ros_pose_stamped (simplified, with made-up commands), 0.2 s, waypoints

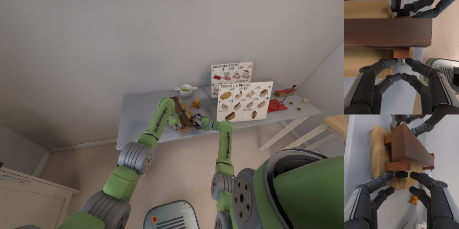R 604 -297 70, 75 40 -53, 55 7 83, 34, tips 18 -25 146, 18 25 147, -18 25 146, -18 -25 146. L 590 -164 69, 10 -30 -95, -99 -12 -7, 18, tips 18 16 147, 18 -18 146, -18 -6 143, -18 6 143. Base. Camera 112 -19 730, 66 -15 -74, -22 -98 0
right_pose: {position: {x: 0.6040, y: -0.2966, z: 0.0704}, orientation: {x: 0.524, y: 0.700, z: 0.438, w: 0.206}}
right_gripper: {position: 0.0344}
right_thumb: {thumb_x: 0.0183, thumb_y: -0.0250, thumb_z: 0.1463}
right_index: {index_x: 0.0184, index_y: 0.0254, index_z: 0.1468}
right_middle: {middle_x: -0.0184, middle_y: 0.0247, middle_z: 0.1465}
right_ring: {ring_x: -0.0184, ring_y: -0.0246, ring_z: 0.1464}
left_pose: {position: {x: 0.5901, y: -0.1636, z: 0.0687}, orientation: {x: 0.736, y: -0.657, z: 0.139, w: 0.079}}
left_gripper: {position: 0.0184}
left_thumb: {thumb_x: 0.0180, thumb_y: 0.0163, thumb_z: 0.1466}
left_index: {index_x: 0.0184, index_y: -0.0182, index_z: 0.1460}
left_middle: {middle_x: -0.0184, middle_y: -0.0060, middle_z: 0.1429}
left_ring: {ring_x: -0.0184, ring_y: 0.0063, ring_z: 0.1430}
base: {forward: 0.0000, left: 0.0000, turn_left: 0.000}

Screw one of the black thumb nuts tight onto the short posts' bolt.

right_pose: {position: {x: 0.6037, y: -0.2953, z: 0.0692}, orientation: {x: 0.528, y: 0.700, z: 0.436, w: 0.203}}
right_gripper: {position: 0.0348}
right_thumb: {thumb_x: 0.0183, thumb_y: -0.0254, thumb_z: 0.1462}
right_index: {index_x: 0.0184, index_y: 0.0256, index_z: 0.1469}
right_middle: {middle_x: -0.0184, middle_y: 0.0252, middle_z: 0.1466}
right_ring: {ring_x: -0.0184, ring_y: -0.0246, ring_z: 0.1460}
left_pose: {position: {x: 0.5900, y: -0.1633, z: 0.0685}, orientation: {x: 0.736, y: -0.657, z: 0.139, w: 0.079}}
left_gripper: {position: 0.0027}
left_thumb: {thumb_x: 0.0181, thumb_y: 0.0051, thumb_z: 0.1425}
left_index: {index_x: 0.0184, index_y: -0.0042, index_z: 0.1410}
left_middle: {middle_x: -0.0184, middle_y: -0.0020, middle_z: 0.1409}
left_ring: {ring_x: -0.0184, ring_y: 0.0023, ring_z: 0.1410}
base: {forward: -0.0005, left: 0.0005, turn_left: 0.000}
